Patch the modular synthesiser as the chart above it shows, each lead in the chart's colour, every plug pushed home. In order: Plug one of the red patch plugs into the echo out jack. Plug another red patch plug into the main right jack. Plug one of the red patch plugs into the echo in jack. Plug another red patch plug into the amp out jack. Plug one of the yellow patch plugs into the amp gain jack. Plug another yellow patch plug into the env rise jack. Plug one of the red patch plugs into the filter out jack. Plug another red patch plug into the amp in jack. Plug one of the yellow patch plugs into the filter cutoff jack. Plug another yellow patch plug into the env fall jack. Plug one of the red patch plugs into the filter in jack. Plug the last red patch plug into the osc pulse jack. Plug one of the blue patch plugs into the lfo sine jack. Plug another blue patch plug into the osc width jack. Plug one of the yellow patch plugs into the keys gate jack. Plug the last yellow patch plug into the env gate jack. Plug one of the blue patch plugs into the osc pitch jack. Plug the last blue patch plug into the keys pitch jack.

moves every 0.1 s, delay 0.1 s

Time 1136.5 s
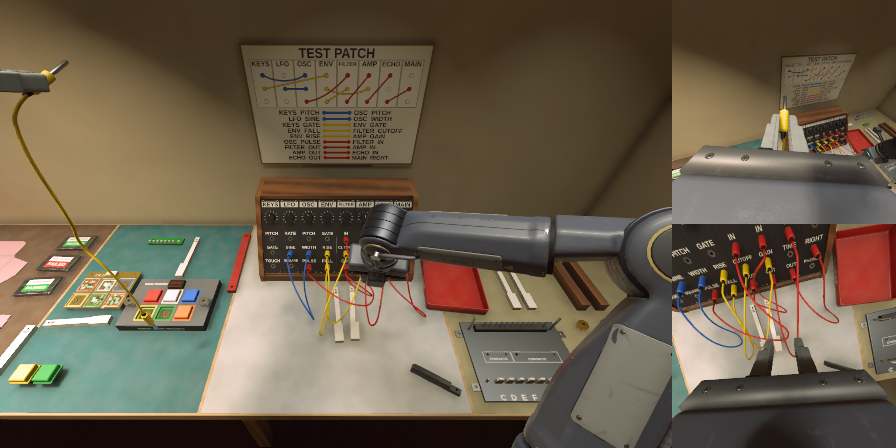C542 R524636354504595530598502482029e587555299 L412529349537530588592502461012e386565241 E500542

R498503493488514506504 L552495492507516495500e488516517
R498502492487514507500 L554495491507515495500e489515520
R498502493487513507507 L553495492506514495500e492513522
R498502492486512508500 L556496491505514494500e495510524
R498502493486511508507 L555496492505513494500e496510530
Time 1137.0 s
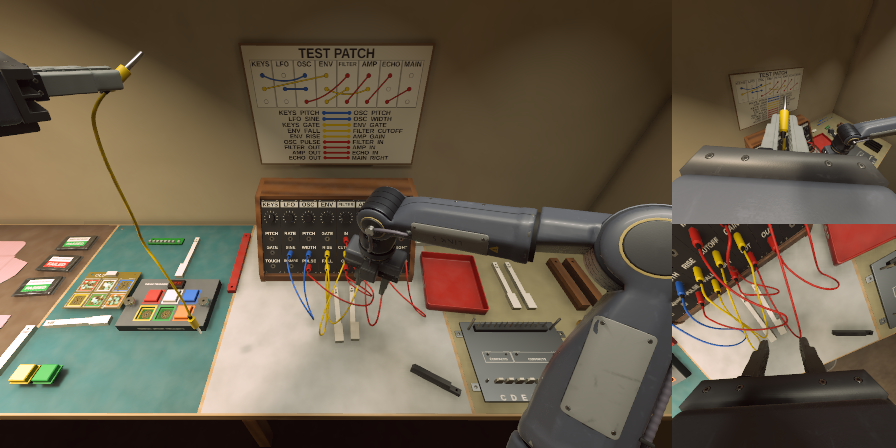C542 R522637350499600508590504456044e587559304 L440526345563516576577501436012e381572250 E500542

R497502492486511508500 L557496492505512495500e499506530
R497503492486511508510 L558496492504512495500e504499527
R498503492487512508500 L558497492503512496500e507495527
R498502492487513508511 L559497491503513496500e509498536
R497502492488514508500 L559497491503514496500e512499541
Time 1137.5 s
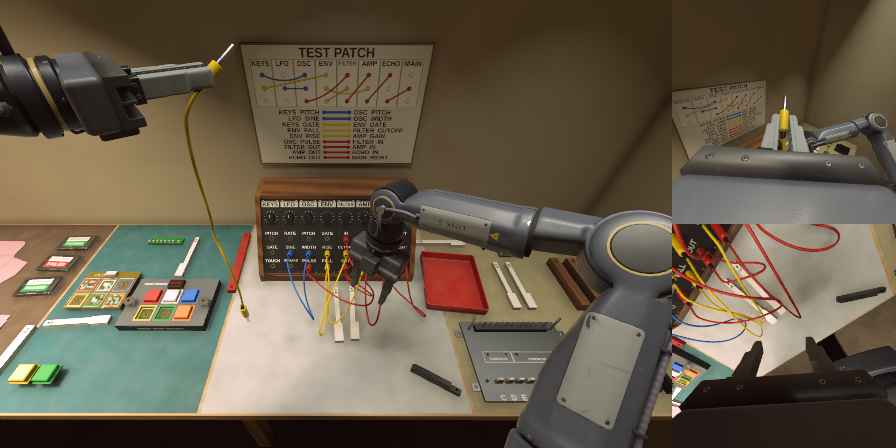C542 R521638346484598485578503437061e590565307 L469525342579504561561500421012e381573264 E500542

R497503492489515508512 L559498491502514496500
R498503492491515509500e518513498 L552498492501511497500
R498503492492515510508e524521499 L545499493501508498500
R499502493493513509500e524524499 L536499496e516490517
R498501495495510508500e520522499 L531499498e515490514
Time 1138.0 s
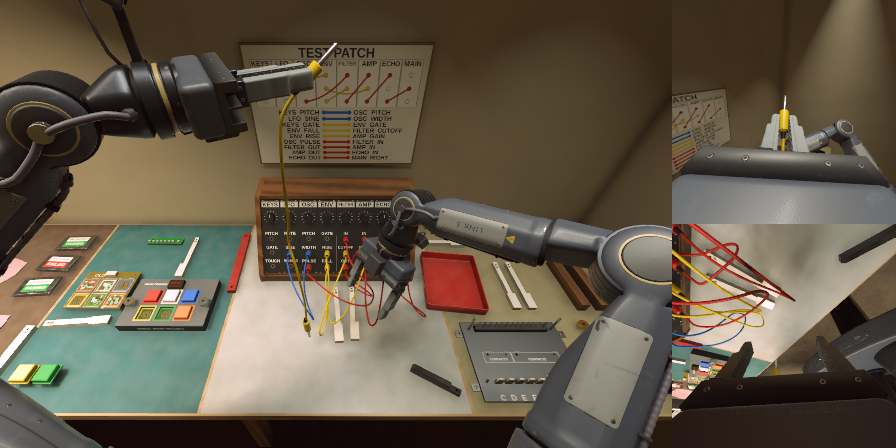C542 R519640343463589474558500419092e598572307 L497524338590497543543499410012e389570281 E500542

R499500497497505505500e512513499 L528499498e515487508
L527499498e515484503
L523499498e513485501
L518499498e511488500
L510500498e506494500
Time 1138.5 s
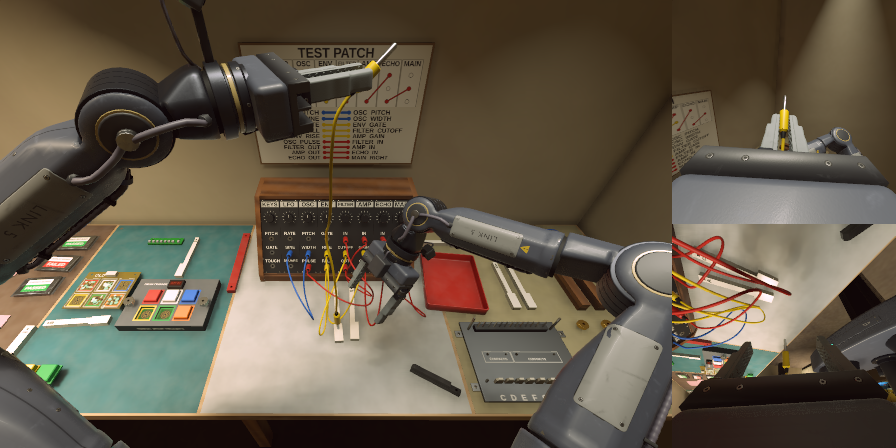C542 R518641342454585473550500414092e603577306 L512524338591497542542500409012e397563285 E500542

Le502499501
hold
hold
hold
hold
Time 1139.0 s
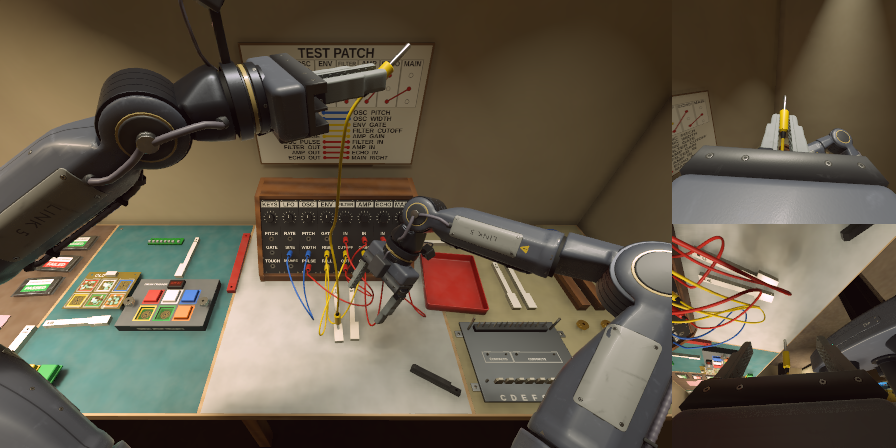C542 R518641342454585473551500414092e603577306 L515524338591497542542500409012e398562285 E500542

hold
R500500498 L499500498
hold
hold
hold
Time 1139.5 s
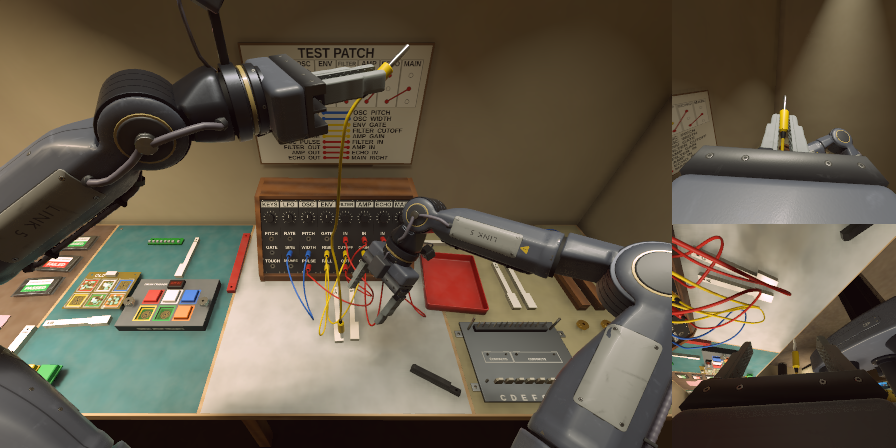C542 R518641341454585473551500414092e603577306 L515524338591497542542500409012e398562285 E500542

hold
hold
hold
hold
R488500492
